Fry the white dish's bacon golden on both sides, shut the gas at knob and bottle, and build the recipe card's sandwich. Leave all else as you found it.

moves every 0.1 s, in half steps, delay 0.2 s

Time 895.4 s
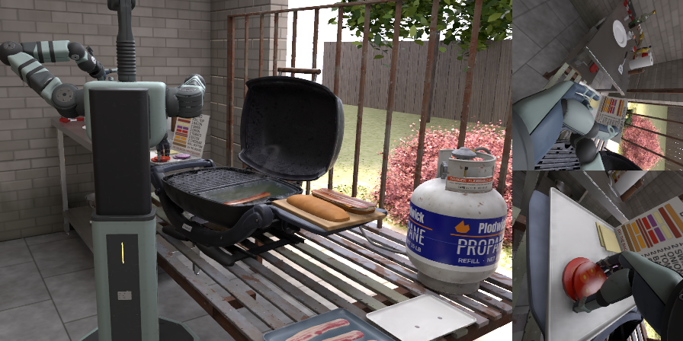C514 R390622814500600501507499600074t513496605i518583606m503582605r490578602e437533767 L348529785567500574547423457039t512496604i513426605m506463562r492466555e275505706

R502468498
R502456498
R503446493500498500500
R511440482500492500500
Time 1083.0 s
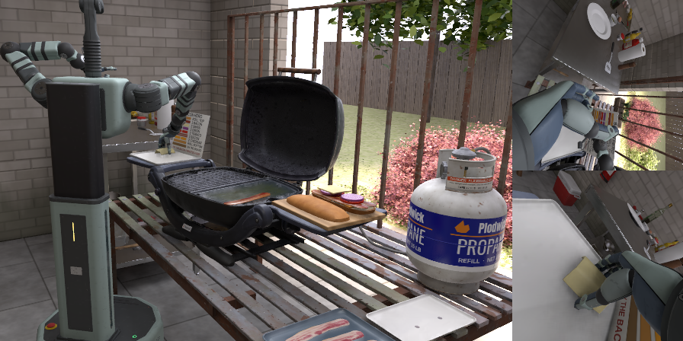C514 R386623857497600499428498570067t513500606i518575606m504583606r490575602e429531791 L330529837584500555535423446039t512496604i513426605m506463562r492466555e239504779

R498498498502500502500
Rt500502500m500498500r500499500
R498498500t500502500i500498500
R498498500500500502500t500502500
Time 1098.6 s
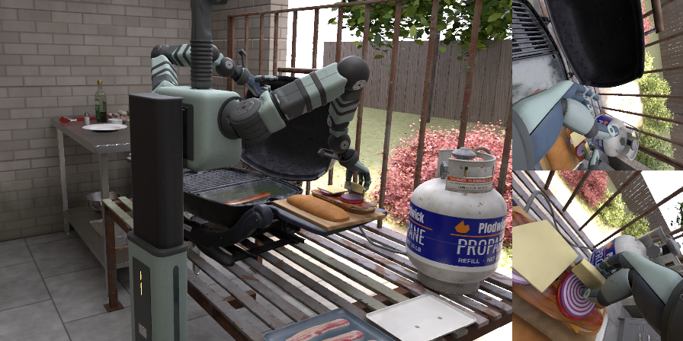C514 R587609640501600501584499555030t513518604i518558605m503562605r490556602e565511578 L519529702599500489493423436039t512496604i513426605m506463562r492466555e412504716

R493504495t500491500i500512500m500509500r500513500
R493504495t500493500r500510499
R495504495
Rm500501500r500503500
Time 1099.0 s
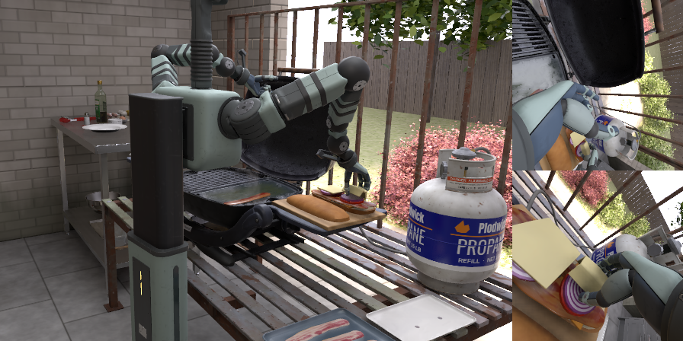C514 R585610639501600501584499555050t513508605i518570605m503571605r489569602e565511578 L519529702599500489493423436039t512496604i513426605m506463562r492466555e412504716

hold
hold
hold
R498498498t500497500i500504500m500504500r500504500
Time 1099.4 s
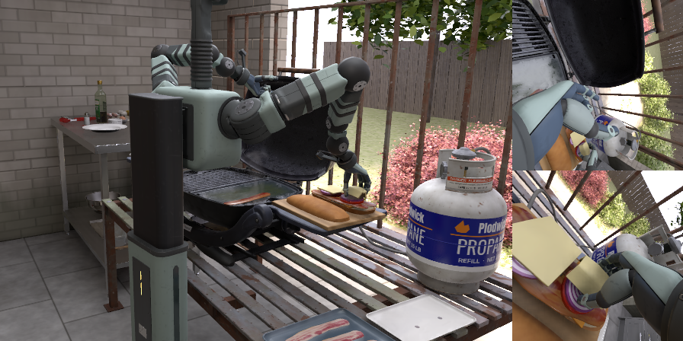C514 R585611639501600501584499555053t513506605i518572605m503572605r489572602e565511578 L519529702599500489493423436039t512496604i513426605m506463562r492466555e412504716

Rt500493500i500508500m500507500r500508500
R495498497t500490500i500510500m500510500r500511500
Rt500488499i500511500m500511500r500511500
R495498497t500489498i500509499m500512500r500511500
Rt500489497i500510497m500512498r500511498
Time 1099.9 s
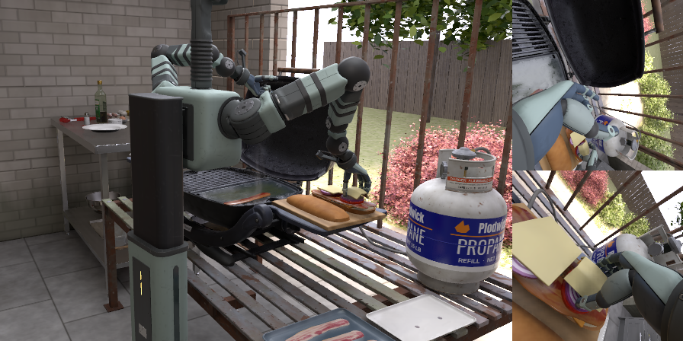C514 R585610639501600501584499555069t513498605i518581605m503580605r489581602e565511578 L519529702599500489493423436039t512496604i513426605m506463562r492466555e412504716

R495500497t500491496i500509496m500510497r500510496
hold
R495500497m500503498
Rt501499499
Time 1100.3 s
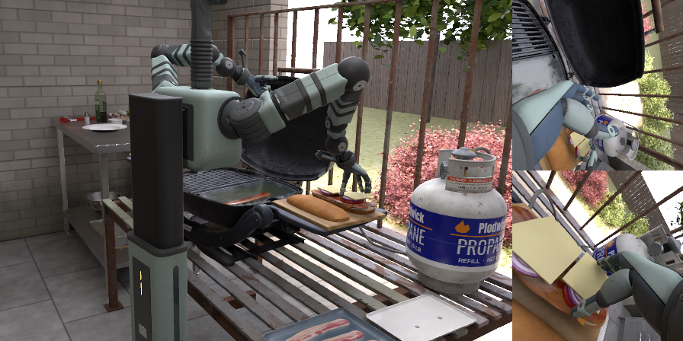C514 R584611638501600501584499555080t513486602i518590604m503594603r489594600e565511578 L519529702599500489493423436039t512496604i513426605m506463562r492466555e412504716

hold
hold
Ri500503498
R498498498t499499500i500503498
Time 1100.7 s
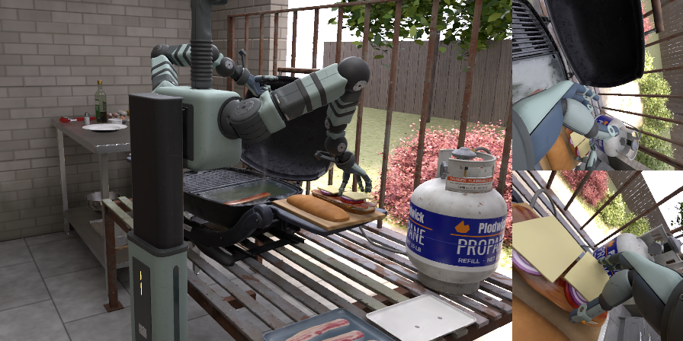C514 R584611638501600501584499555080t514484600i518592603m503595602r489596599e565511578 L519529702599500489493423436039t512496604i513426605m506463562r492466555e412504716

Ri500503498
Ri500503498
R500498498i500503498
Ri500503498
Ri500503498
Ri500504498
R498488498
R498468498500498500500
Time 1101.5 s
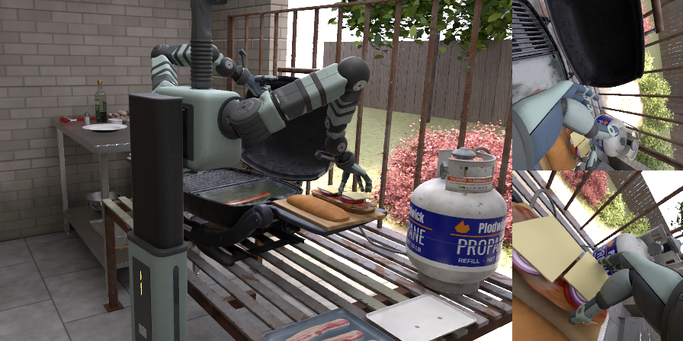C514 R584611638501600501584499555080t513483600i518591603m503595602r489596599e565511578 L519529702599500489493423436039t512496604i513426605m506463562r492466555e412504716

R485460507500492500500e491484483
R464468516500480500500i500503498e494488489
R449482525500470500500i500503498
R442494530500466500500i500503498
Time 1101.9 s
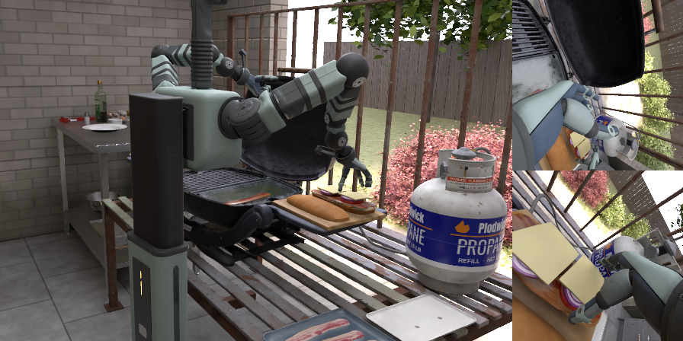C514 R582605639501600501581499559080t513483600i517592603m503595602r489596599e563508575 L519529702599500489493423436039t512496604i513426605m506463562r492466555e412504716

R439500533500464500500i500503498
R437502533500462500500i500503498
R439502533500464500500i500503498
R438500531500464500500i500503498
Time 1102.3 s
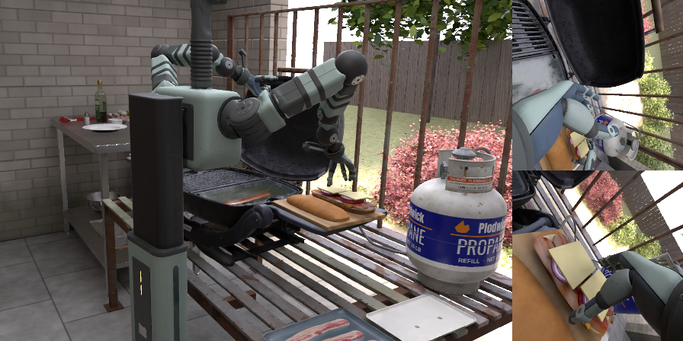C514 R570603646501600501563499578080t513483600i517592603m503595602r489596599e563507577 L519529702599500489493423436039t512496604i513426605m506463562r492466555e412504716

R438500531500462500500i500503498
R438500531500462502500i500504498
R438502531500464502500
R439500533500464500500
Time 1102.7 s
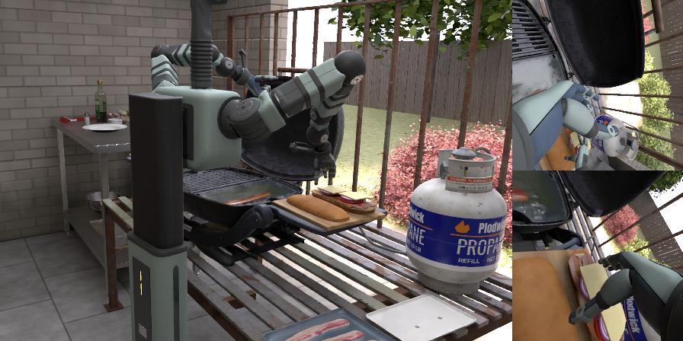C514 R555604654501600501535499594080t513483600i517591603m503595602r489596599e563507582 L519529702599500489493423436039t512496604i513426605m506463562r492466555e412504716

R438500531500464500500e499510531
R440500530502464500500
R440502530500464500500
R439500533500464500500
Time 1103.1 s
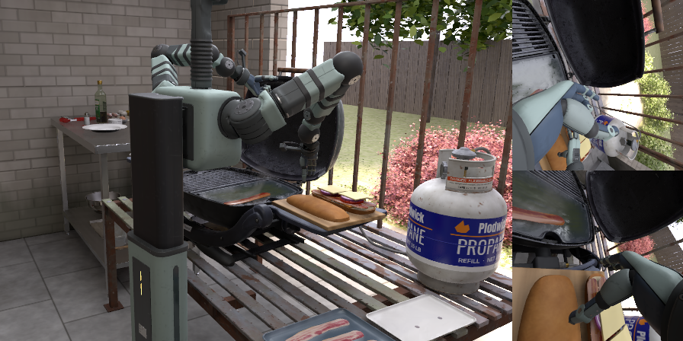C514 R541604662501600501509499600080t513483600i517592603m503595602r489596599e562509589 L519529702599500489493423436039t512496604i513426605m506463562r492466555e412504716

R438500531500464502500
R438500531500464502500
R440502530500464500500
R440502530500464500500
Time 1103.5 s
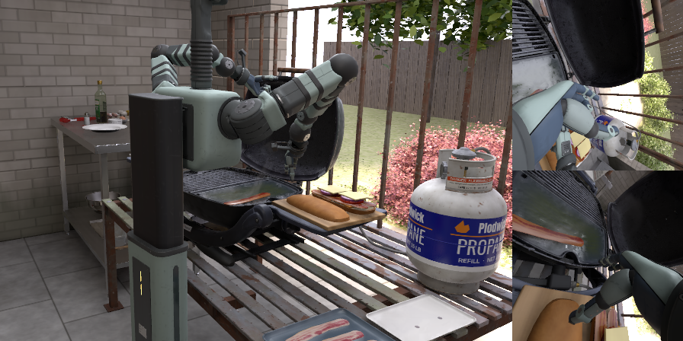C514 R530605668500600501485499599080t513483600i517592603m503595602r489596599e560510599 L519529702599500489493423436039t512496604i513426605m506463562r492466555e412504716

R438500531500464500500
R438500531500464500500
R440500530500464500500
R440500530502464502500e481518546
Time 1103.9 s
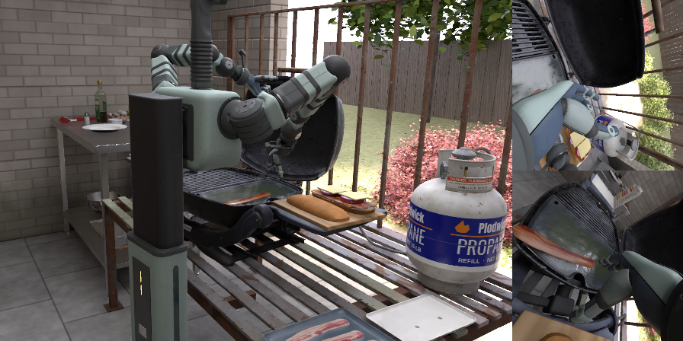C514 R515605676500600500455500589080t513483600i517592603m503595602r489596599e555511609 L519529702599500489493423436039t512496604i513426605m506463562r492466555e412504716

R440500530500464502500e479520546
R442500530500464500500
R447500525500468500500
R458500517502476500500
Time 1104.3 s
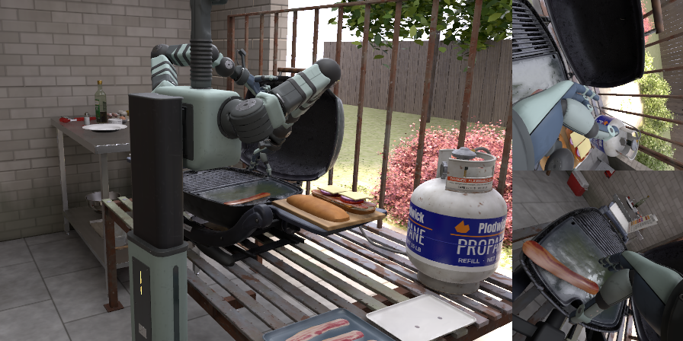C514 R504605683500600500435500576080t513483600i517593603m503595602r489596599e550514620 L519529702599500489493423436039t512496604i513426605m506463562r492466555e412504716

R475500508502486500500
hold
R500498498
hold
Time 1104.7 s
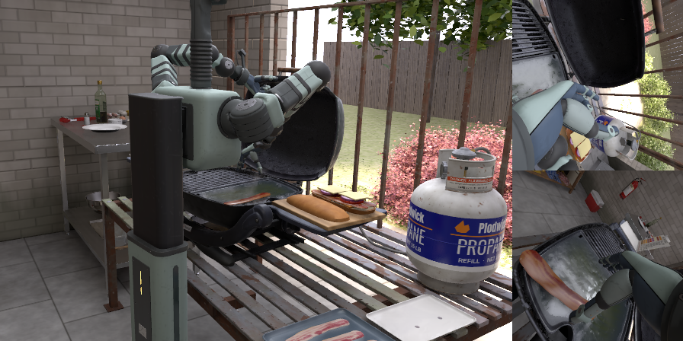C514 R496606687500600500424500565080t513483600i517593603m503595602r489596599e546515624 L519529702599500489493423436039t512496604i513426605m506463562r492466555e412504716

hold
hold
hold
Rt500501500i500501499m500494501r500499501
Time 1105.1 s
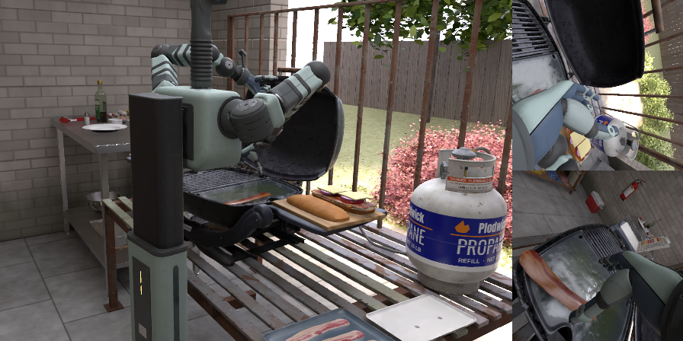C514 R496606687500600501424499565080t513483600i517593603m503595602r489596599e546515624 L519529702599500489493423436039t512496604i513426605m506463562r492466555e412504716

Rt500503501i498499500m500474499r500484502
Rt500505502i496497501m501449480r501451492
Rt500505503i496498501m502450468r502440467
Rm502468463r502455458
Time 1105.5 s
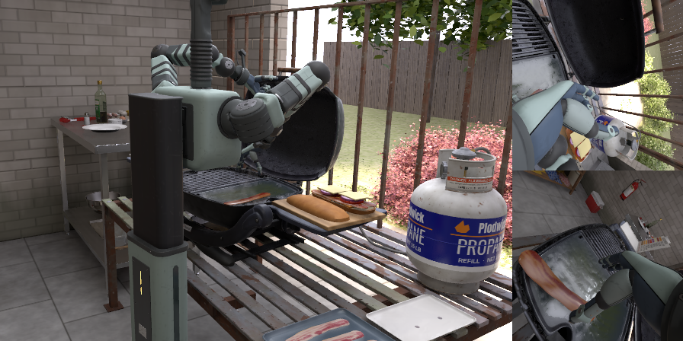C514 R496606687500600501424499565080t513485601i515590604m504569600r489578601e546515624 L519529702599500489493423436039t512496604i513426605m506463562r492466555e412504716

Rm501488479
hold
Rm500499495r501499494
Rr500501496
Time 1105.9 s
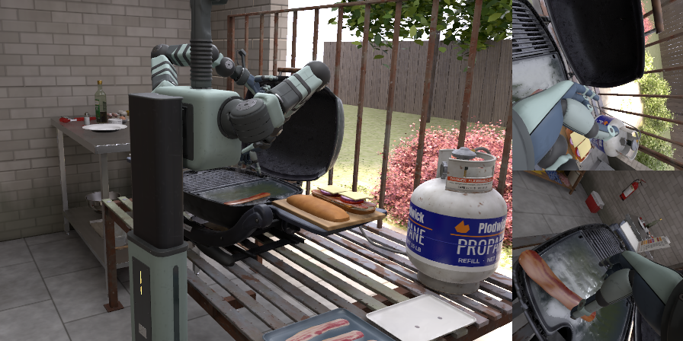C514 R496606687500600501424500565061t513489603i513589604m505537566r491533561e546515624 L519529702599500489493423436039t512496604i513426605m506463562r492466555e412504716

Rm500500497r500501497
hold
hold
hold
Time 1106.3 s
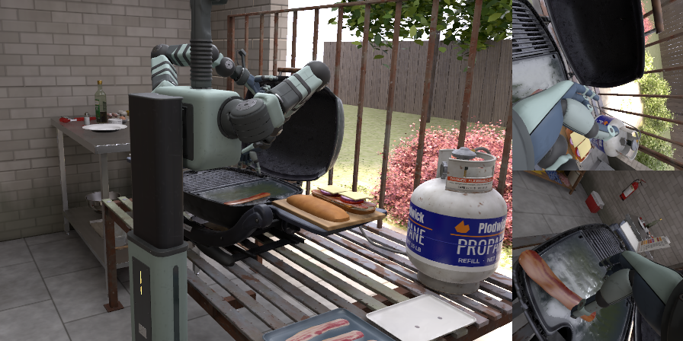C514 R496606687500600501424500565061t513489603i513589604m505537563r492534556e546515624 L519529702599500489493423436039t512496604i513426605m506463562r492466555e412504716

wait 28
R501518496500498500500t500506501i500493501
R505538495t500509499i500489498
R507558495500496500500t500512495i500487494
R509566492500496500500t500512489i500489489
R507558493500496500500t500509491i500496494
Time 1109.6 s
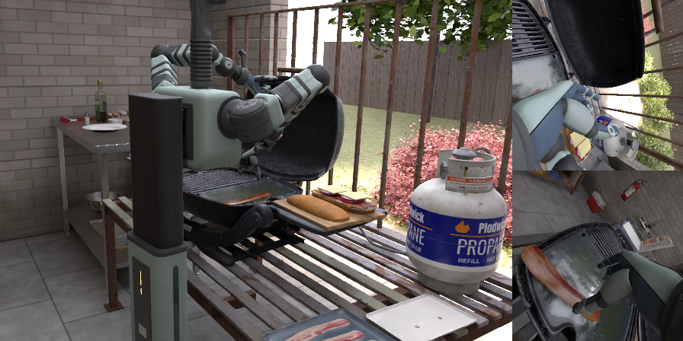C514 R497613686500600500423500563046t513498603i513578602m505537563r492534556e547520627 L519529702599500489493423436039t512496604i513426605m506463562r492466555e412504716

R505540493t500504494i500497494
R501520496t500503499i500498500
Rt500512499i501487498m500500498r500500498
Rt500502499i500499500m500499500r500500499
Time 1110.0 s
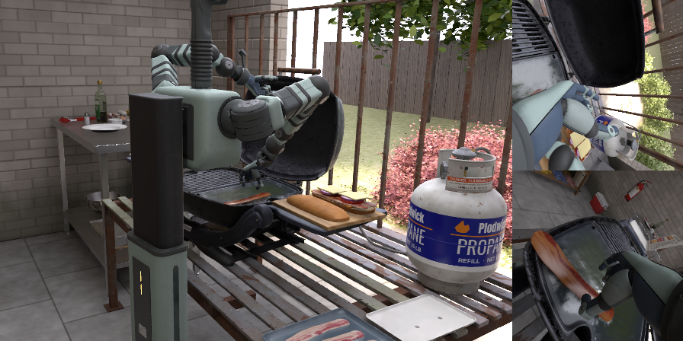C514 R498623686500600500422500562034t513507594i513571595m505537563r492534556e547526629 L519529702599500489493423436039t512496604i513426605m506463562r492466555e412504716

Rt500509499i501491498m500500498r500500498
Rt501514497i502487495m500500497r500500498
Rt500496498i499505498m500500501r500500501
R501498496m500500502
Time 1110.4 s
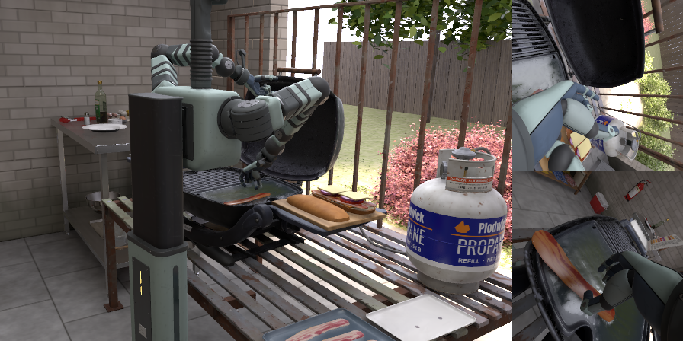C514 R498623686500600500422500562020t513517593i514561593m505537561r492534554e547527629 L519529702599500489493423436039t512496604i513426605m506463562r492466555e412504716

R503498495i498513501
hold
hold
hold
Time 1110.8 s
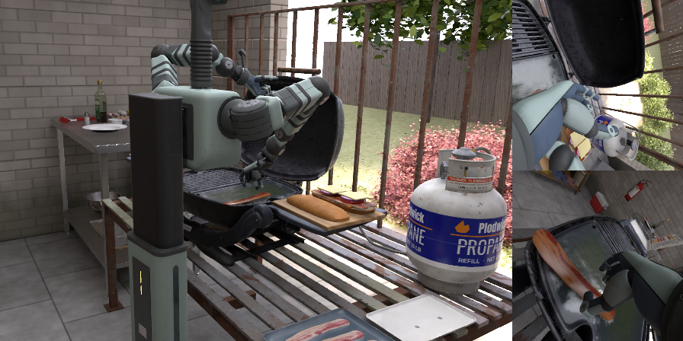C514 R499623685500600500422500562031t513509592i513570592m505537562r492534555e547526628 L519529702599500489493423436039t512496604i513426605m506463562r492466555e412504716

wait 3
R497516496
R495532497500502500500
R498538498
R498538498
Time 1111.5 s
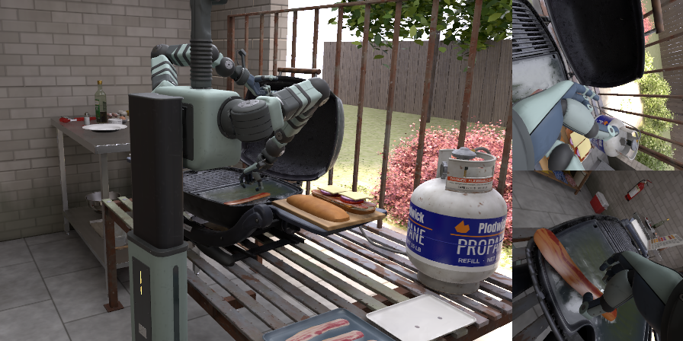C514 R498627685500600500422500563032t513509591i513570592m505537562r492534555e547529630 L519529702599500489493423436039t512496604i513426605m506463562r492466555e412504716

R497532496
R499522496e502522502
R501512496e504516499
Re502508500
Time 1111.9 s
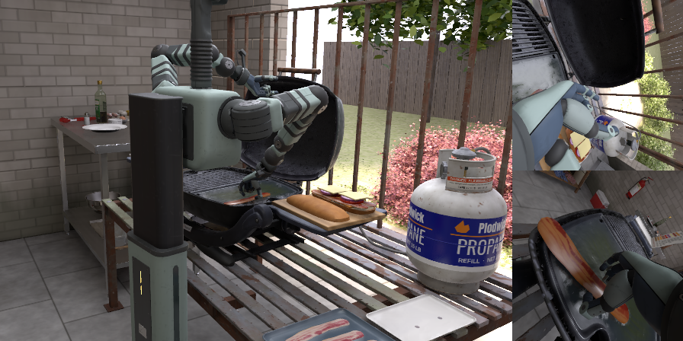C514 R498634685500600500422500563032t513509591i513570592m505537562r492534555e547535631 L519529702599500489493423436039t512496604i513426605m506463562r492466555e412504716

hold
hold
R498500498
R500504498
R500508498
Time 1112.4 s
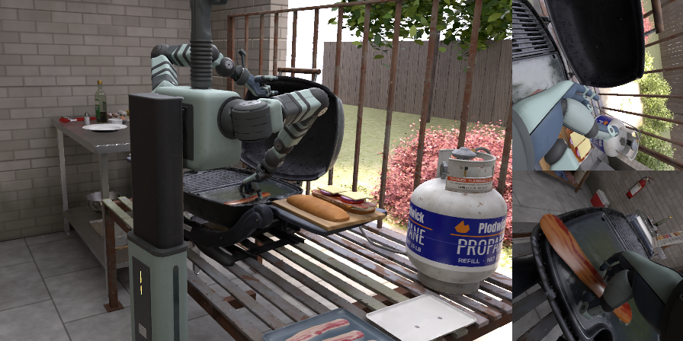C514 R498634685500600500422500563032t513509591i513570592m505537562r492534555e547536631 L519529702599500489493423436039t512496604i513426605m506463562r492466555e412504716

R500508498
R500508498
R499498496
Rt499499501
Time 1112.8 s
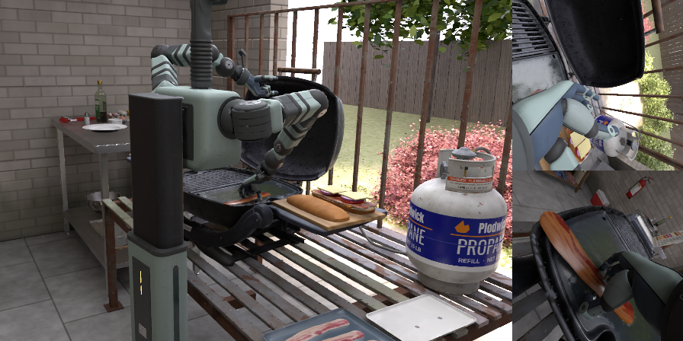C514 R498635686500600500422500563032t513509591i513570592m505537562r492534555e547537631 L519529702599500489493423436039t512496604i513426605m506463562r492466555e412504716

hold
hold
R502500498
hold
hold
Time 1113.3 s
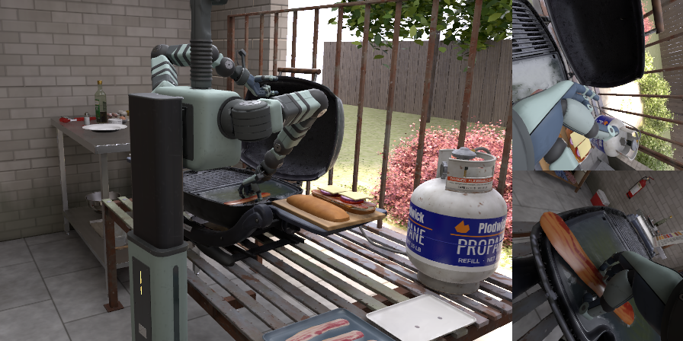C514 R498635685500600500422500563033t512508592i513571592m505537562r492534555e547537631 L519529702599500489493423436039t512496604i513426605m506463562r492466555e412504716

hold
Rt501500500
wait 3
R499496496t500502499i500498499
R499494496t501505499i501495499
Rt500505499
Ri500496500
Rt500505500i500495500
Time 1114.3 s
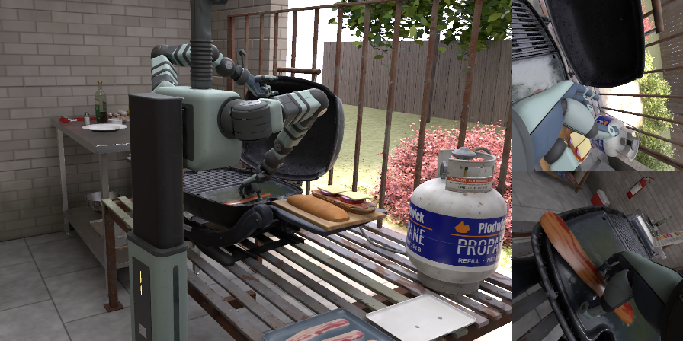C514 R498635685500600500422500563029t513511591i513568592m505537562r492534555e547536631 L519529702599500489493423436039t512496604i513426605m506463562r492466555e412504716

Ri500495500
Ri501495500
Rt500500499i500499500
Ri500498499m500500499r500500499
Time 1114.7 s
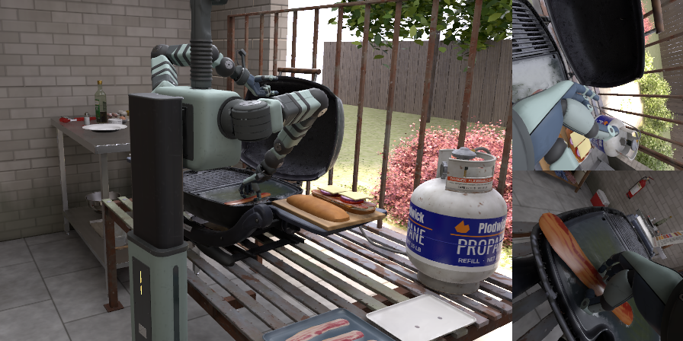C514 R498635685500600500422500563021t513515591i514562592m505537562r492534555e547536631 L519529702599500489493423436039t512496604i513426605m506463562r492466555e412504716

Rt500502499i500496498m500500497r500500497
hold
Rt501504499i501496499m500500497
Rm500500497r500500498
R500498498i500496500r500500498
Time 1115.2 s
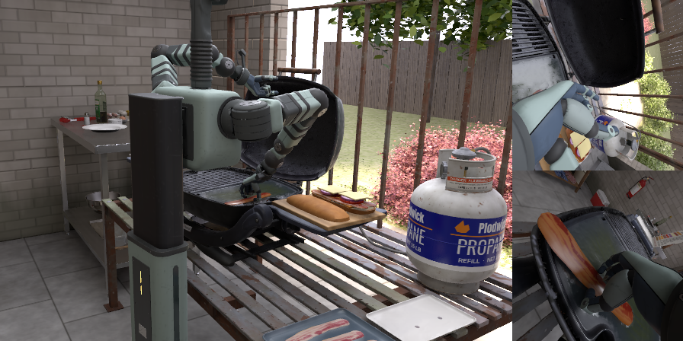C514 R498635685500600500422500563020t513516590i514561591m505537560r492534553e547536631 L519529702599500489493423436039t512496604i513426605m506463562r492466555e412504716

R500492498t500503500m500500497r500500498
R500484498i501495499r500500498
R500480498
R500478498t500504499i501495498m500500498r500501498
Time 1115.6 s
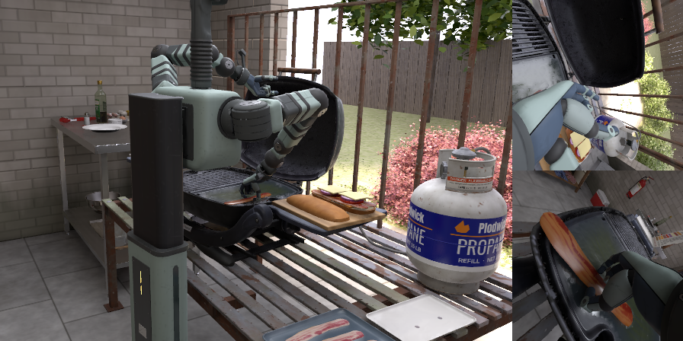C514 R498634685500600500422500563019t514517590i514560592m505537557r492534551e547535631 L519529702599500489493423436039t512496604i513426605m506463562r492466555e412504716

R499478496
R499480496
R500486498
R500494498
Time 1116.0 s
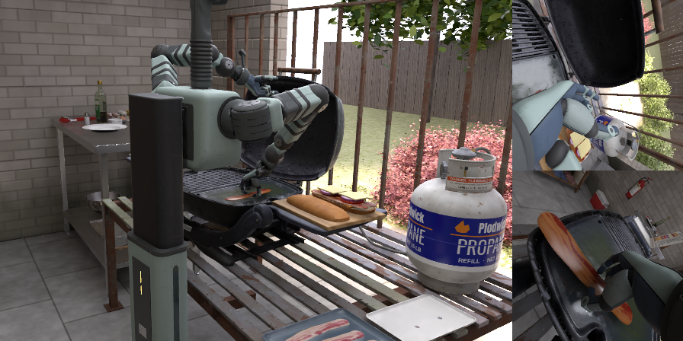C514 R498629685500600500422500563018t514517591i514559591m505537554r492535549e547531630 L519529702599500489493423436039t512496604i513426605m506463562r492466555e412504716

hold
hold
hold
hold
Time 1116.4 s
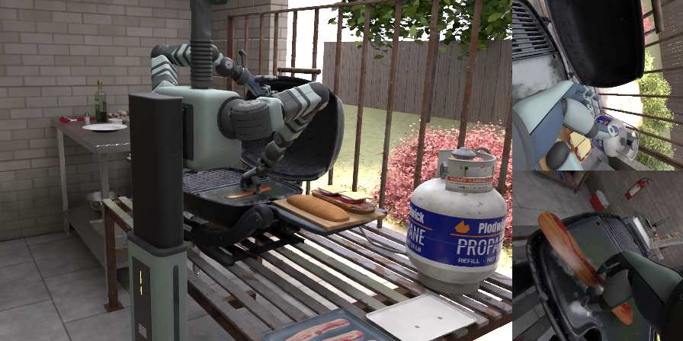C514 R498628685500600500422500563018t514518590i514559591m505537554r492535549e547531630 L519529702599500489493423436039t512496604i513426605m506463562r492466555e412504716

hold
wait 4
R500488498
R500478498
R499464496
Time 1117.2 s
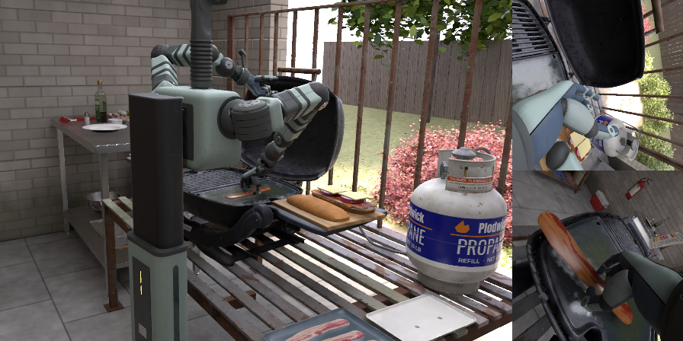C514 R498628686500600500422500563017t514518590i514559591m505537554r492535549e547530630 L519529702599500489493423436039t512496604i513426605m506463562r492466555e412504716

R499448496
R502424498
R504406497500502500500
R514402489500510500500e509436456
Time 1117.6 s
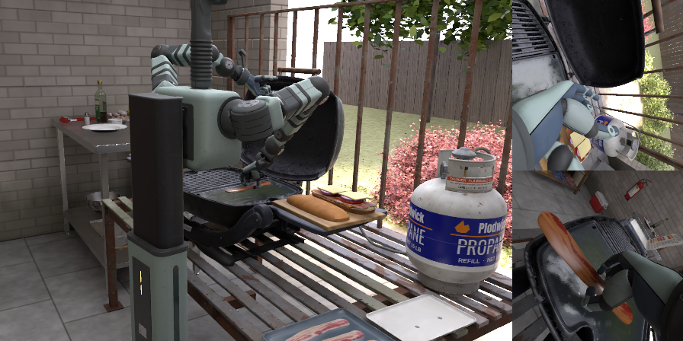C514 R498619685500600500422500563017t514518590i514559591m505537554r492535549e547522627 L519529702599500489493423436039t512496604i513426605m506463562r492466555e412504716

R531412481500520500500
R545438476500530500500
R552466473500536500500
R556486470500536500500
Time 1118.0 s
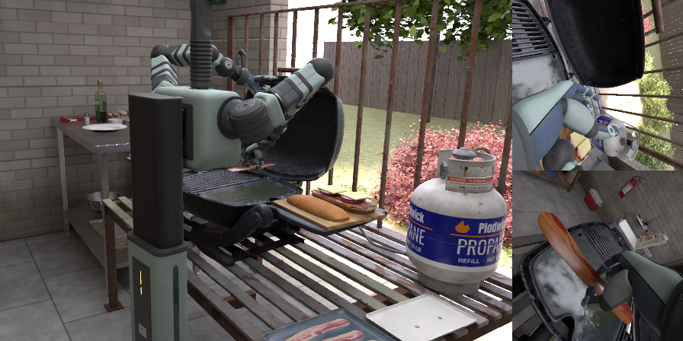C514 R503600683500600500429500571017t514518590i514559591m505537554r492535549e550509616 L519529702599500489493423436039t512496604i513426605m506463562r492466555e412504716

R554496471500536500500
R554500471498536498500
R554500471500536498500
R556500470500538500500
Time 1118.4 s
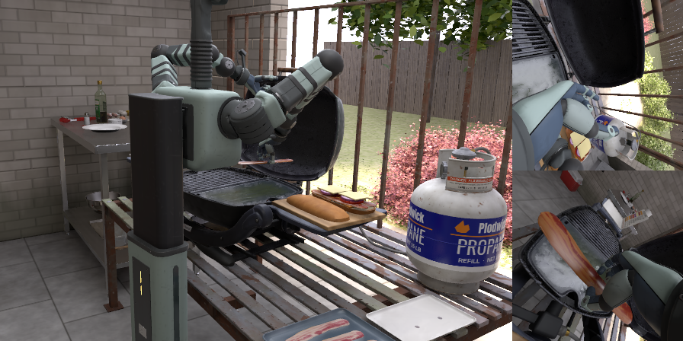C514 R515597677500600500451500587017t514518590i514559591m505537554r492535549e554505606 L519529702599500489493423436039t512496604i513426605m506463562r492466555e412504716

R554498471500538500500
R556498472500536500500e516500463
R554500473500536500500
R554500471500536498500
